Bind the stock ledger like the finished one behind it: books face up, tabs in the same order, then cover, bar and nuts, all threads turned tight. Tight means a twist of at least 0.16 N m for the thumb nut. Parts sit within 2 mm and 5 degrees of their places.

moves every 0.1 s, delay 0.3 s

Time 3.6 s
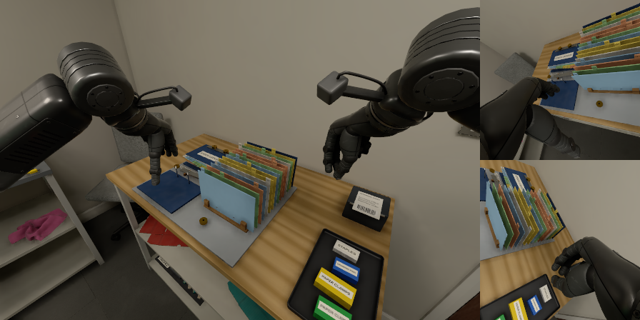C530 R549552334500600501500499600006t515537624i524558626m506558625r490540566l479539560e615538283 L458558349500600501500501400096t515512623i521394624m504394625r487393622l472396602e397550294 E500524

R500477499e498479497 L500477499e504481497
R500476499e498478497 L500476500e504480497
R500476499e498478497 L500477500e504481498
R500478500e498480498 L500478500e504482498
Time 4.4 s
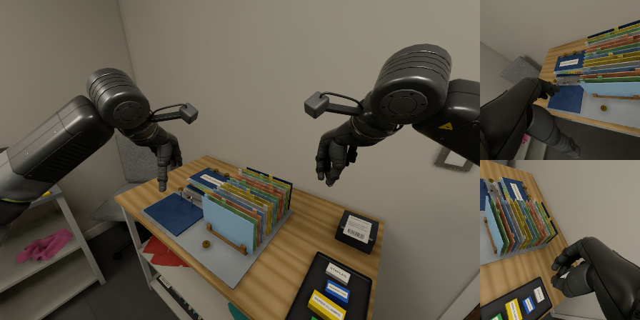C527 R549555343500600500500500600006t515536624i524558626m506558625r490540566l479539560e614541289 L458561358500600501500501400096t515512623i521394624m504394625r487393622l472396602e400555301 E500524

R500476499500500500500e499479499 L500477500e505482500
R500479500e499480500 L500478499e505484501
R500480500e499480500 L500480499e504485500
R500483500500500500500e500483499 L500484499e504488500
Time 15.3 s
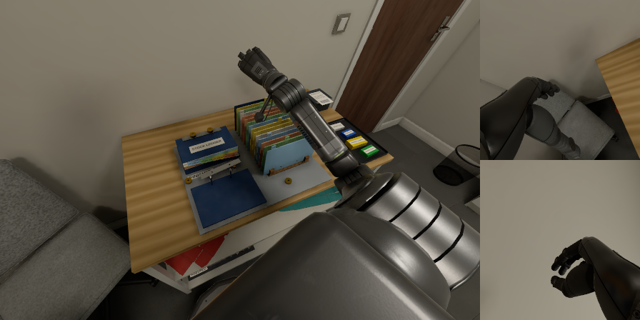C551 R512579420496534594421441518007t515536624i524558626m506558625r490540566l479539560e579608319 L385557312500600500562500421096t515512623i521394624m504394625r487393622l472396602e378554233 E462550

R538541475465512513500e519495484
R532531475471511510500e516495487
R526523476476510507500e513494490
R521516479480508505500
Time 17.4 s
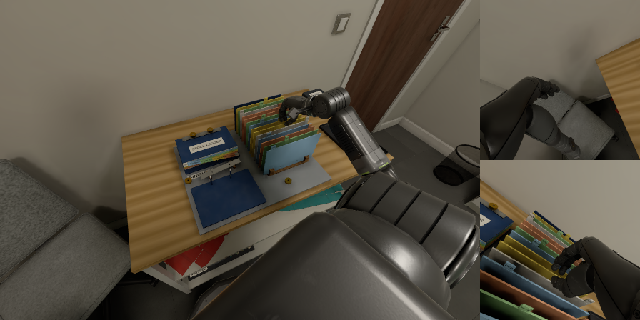C551 R545618399490597522461476589007t515536624i524558626m506558625r490540566l479539560e595606304 L385557312500600500562500421096t515512623i521394624m504394625r487393622l472396602e378554233 E462550

R499511498
R499510499
Rt500498501
Rt500496501
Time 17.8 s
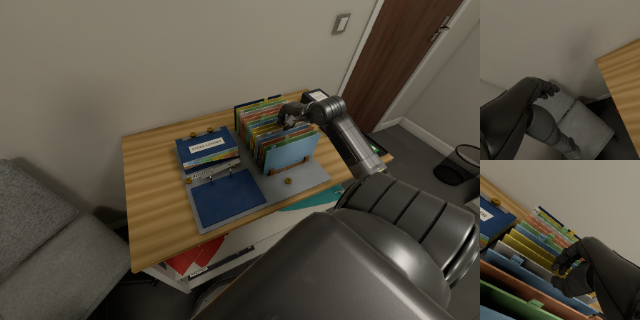C551 R544625398490597522461476589006t515537624i524558626m506558625r490540566l479539560e594609301 L385557312500600500562500421096t515512623i521394624m504394625r487393622l472396602e378554233 E462550

Rt500494502
hold
Rt499493502
Rt500502501i500494500m500495500
Rt500503501
Rt500502500i499494499m500495500
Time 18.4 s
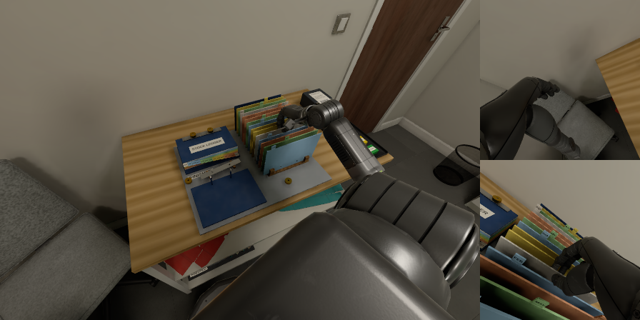C551 R544627398490597522461476589003t515539624i524558626m506558625r490540566l479539560e594610301 L385557312500600500562500421096t515512623i521394624m504394625r487393622l472396602e378554233 E462550

Rt500505498m500498499l500500499
R500501499t501513495i498494497m500495497r500500497l500500497
Rt502520492i497491496m499492495l501500497
R500500499t502520492i497490496m499491495r500500497
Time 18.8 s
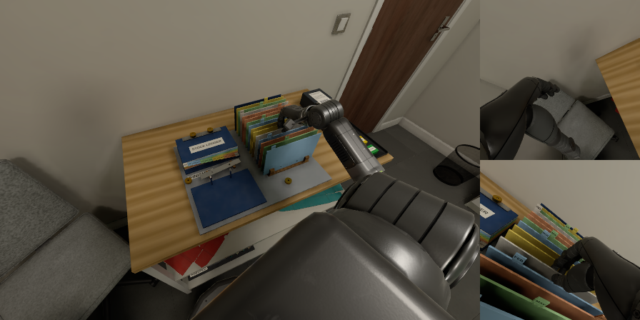C550 R544627398490597522461476589000t515540625i524554626m506555626r490540566l479539560e594610301 L385557312500600500562500421096t515512623i521394624m504394625r487393622l472396602e378554233 E462550

Ri498489496r500500497l501501498
R500494500m499490495l501500498
R500484500r500500497l500500498
R499473500r500500497l500500498
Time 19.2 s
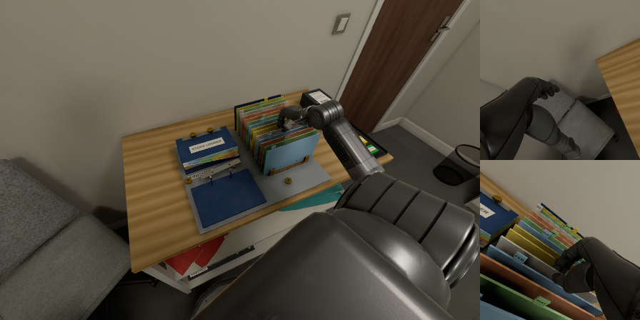C550 R544627398490597522461476589000t515542624i523555626m506555625r490540563l479539557e594610301 L385557312500600500562500421096t515512623i521394624m504394625r487393622l472396602e378554233 E462550

R499465500
R499459499m500491495r500501497l500501498
R499450499
R500443499
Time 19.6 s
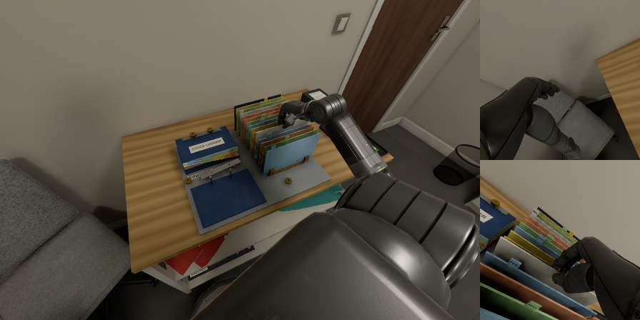C551 R544619398490597522461476589000t515542624i524554626m505555625r491540559l479540554e595607304 L385557312500600500562500421096t515512623i521394624m504394625r487393622l472396602e378554233 E462550

R500441499r499501499l500501499
R499441499501500500500
R499446500503499501500e506472520
R498460502507498503500r500501499l500500499
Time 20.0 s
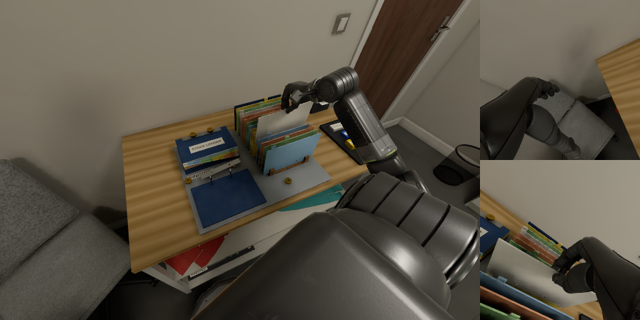C551 R544602399490597522461476589000t515541624i524554626m506555625r491541557l479541552e597601310 L385557312500600500562500421096t515512623i521394624m504394625r487393622l472396602e378554233 E462550

R497476506512496505500
R495488508516495507500
R494494508518495508500
R493494507519496508500
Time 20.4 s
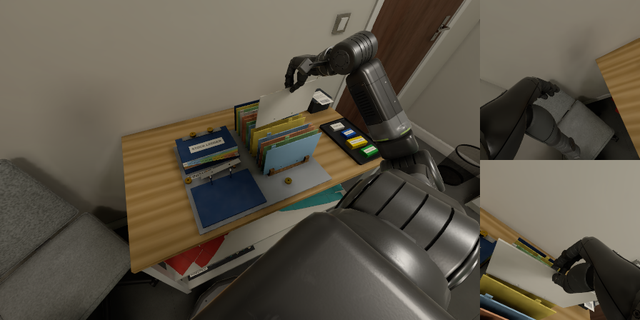C551 R543582400486594530460467585000t515541624i524554626m506555625r490542556l478542551e598592317 L385557312500600500562500421096t515512623i521394624m504394625r487393622l472396602e378554233 E462550

R492494506519497509500
R490494505519497509500
R489495503518497510500
R487496502518498510500t503520492
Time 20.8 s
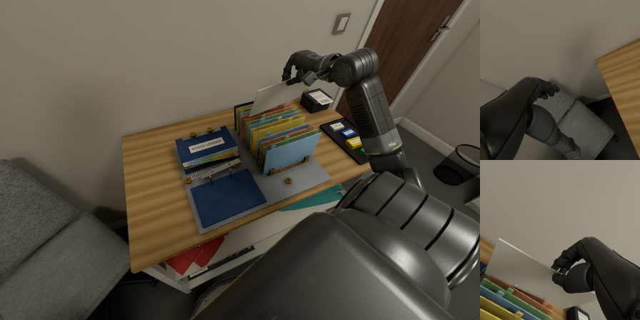C551 R541580404476584548459446574000t515541624i524554626m506555625r490543556l478541551e595601313 L385556312500600500562500421096t515512623i521394624m504394625r487393622l472396602e378554233 E462550

R486496500518498510500
R483496498518499510500
R481497495518499510500
R479498492518500510500
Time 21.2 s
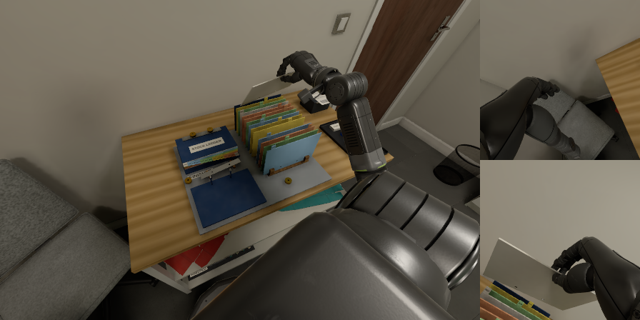C551 R535578407463563568467423554000t515541624i524554626m506555625r490543556l478541551e586613305 L385557312500600500562500421096t515512623i521394624m504394625r487393622l472396602e378554233 E462550

R476500488518501510500
R472502482518501511500
R467504476518502511500
R464508469517502510500
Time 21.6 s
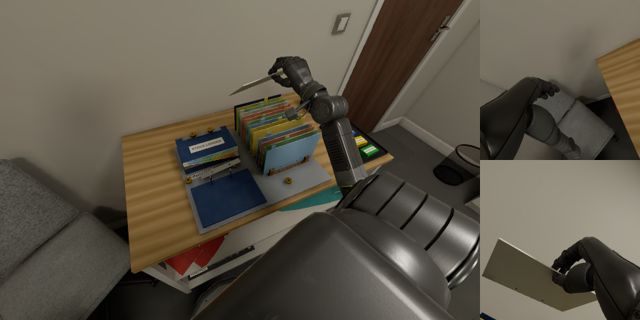C551 R528577405456543579477410536000t515541624i524554626m506555625r490543556l478541551e581619300 L385557312500600500562500421096t515512623i521394624m504394625r487393622l472396602e378554233 E462550

R462512462516503509500
R463516457514502508500
R466519455511502507500
R470523454509502505500
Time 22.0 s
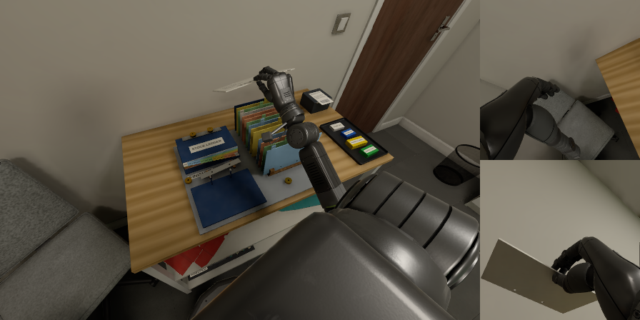C551 R515579396454517587490402514000t515541624i524554626m506555625r490543556l478541551e574626291 L385557312500600500562500421096t515512623i521394624m504394625r487393622l472396602e378554233 E462550

R473527453507502504500e498502470
R476529453506501503500e503499472
R480532455504500502500
R484535456504500502500
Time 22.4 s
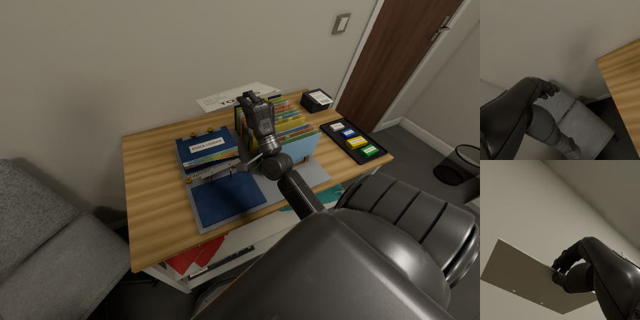C550 R502587379457500590499400500000t515542624i524554626m506555625r490543556l478541551e570630278 L385557312500600500562500421096t515512623i521394624m504394625r487393622l472396602e378554233 E462550

R487539457
R490540458503500501500e508496483
R494543460502500501500e510495490
R498544462502500501500e508496491
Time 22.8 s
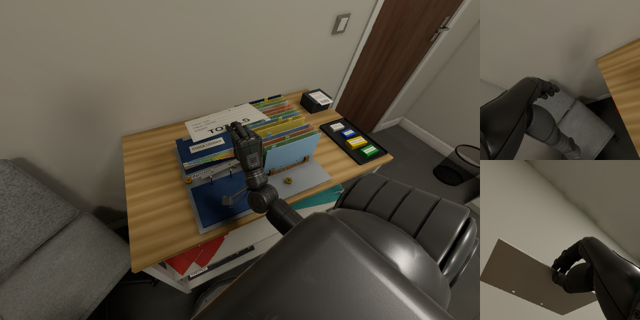C550 R494601359459493591503400494000t515542624i524554626m506555625r490543556l478541551e570630264 L385557312500600500562500421096t515512623i521394624m504394625r487393622l472396602e378554233 E462550

R501547464502500500500e504497491
R503546467502500500500e504498499
R506544471e503499503
R507539477501500500500e499500501
